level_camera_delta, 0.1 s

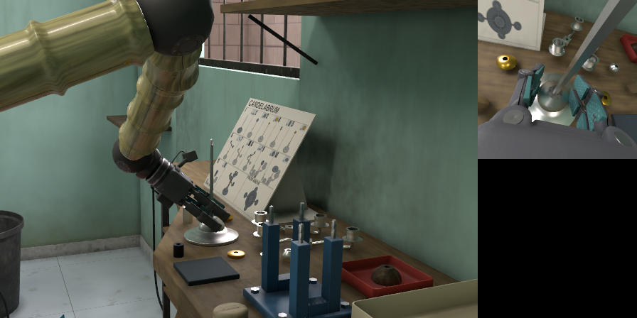R -48 385 1269, 76 64 15, 20 0 -98, 56. Camera 1259, 0 20 98, 100 -1 0

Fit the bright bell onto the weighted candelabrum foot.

R500500500500500500519
